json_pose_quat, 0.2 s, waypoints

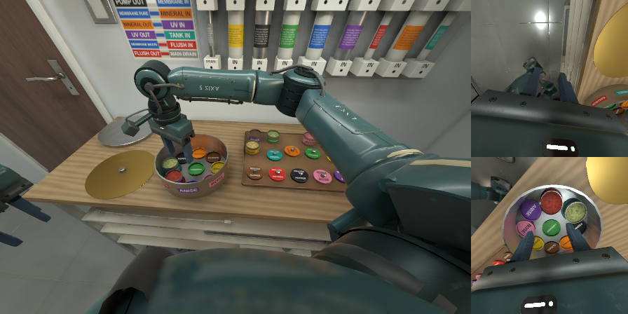R 480 -37 932, 1 0 -100, 83 55 1, 63. L 383 265 950, -1 0 -100, 71 -70 0, 36. Base. Head -26 44. Camera 103 -36 1251, 64 -31 -70, -44 -90 0
{"right": {"position": [0.480, -0.037, 0.932], "rotation": [0.002, 0.474, 0.881, 0.003], "gripper": 0.063}, "left": {"position": [0.383, 0.265, 0.950], "rotation": [0.001, 0.923, 0.385, -0.003], "gripper": 0.036}, "base": [0.000, 0.000, 0.000], "head": [-0.455, 0.772]}

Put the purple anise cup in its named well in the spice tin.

{"right": {"position": [0.492, -0.090, 0.933], "rotation": [0.002, 0.501, 0.865, 0.003], "gripper": 0.065}}
